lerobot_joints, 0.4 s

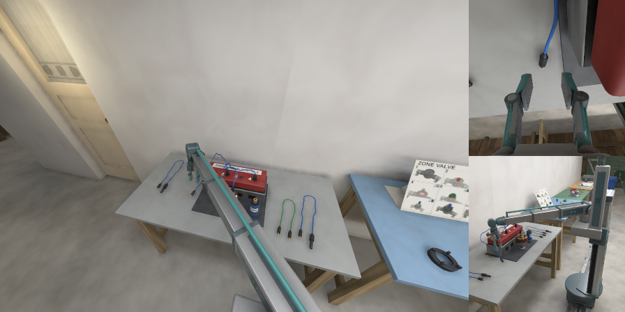R joints -43 87 235 217 9 -95 -129, 668 629 125, -20 2 -98, -14 -99 0, 40. Torso joints 660. Base. Camera 39 191 901, 76 19 -63, 25 -97 0
{"j1.pos": -43.2, "j2.pos": 87.4, "j3.pos": 234.5, "j4.pos": 216.6, "j5.pos": 8.9, "j6.pos": -94.8, "j7.pos": -128.8, "grip.pos": 42, "t1.pos": 659.8, "forward.pos": 0.0, "left.pos": 0.0, "turn_left.pos": 0.0}

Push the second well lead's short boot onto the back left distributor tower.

{"j1.pos": -42.3, "j2.pos": 84.4, "j3.pos": 250.8, "j4.pos": 233.0, "j5.pos": 14.9, "j6.pos": -97.3, "j7.pos": -131.1, "grip.pos": 42, "t1.pos": 659.9, "forward.pos": 0.0, "left.pos": 0.1, "turn_left.pos": 0.0}
